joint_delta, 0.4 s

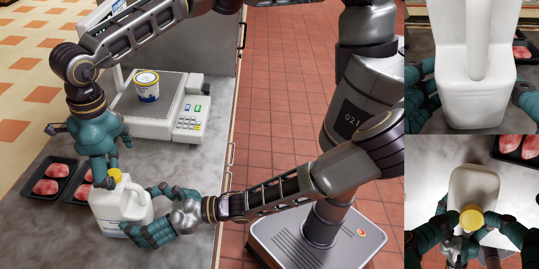R joints 17 76 37 35 122 -78 -49, 931 -299 278, -1 0 -100, -52 -85 1, 40, tips 0 -35 231, 37 124 232, 0 32 233, -37 124 232. L joints 6 101 16 65 133 42 -107, 897 -267 76, 70 -66 -26, -68 -73 1, 111, tips 0 75 232, 37 -65 234, 0 -64 234, -37 -62 234. Torso joints 419. Camera 1040 294 921, -44 -60 -67, -81 59 0

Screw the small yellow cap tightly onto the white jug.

R494495474503528511942485t500526490i500500500m500462485r500500500 L498500500497509499493485t500482499i500508499m500508499r500509499
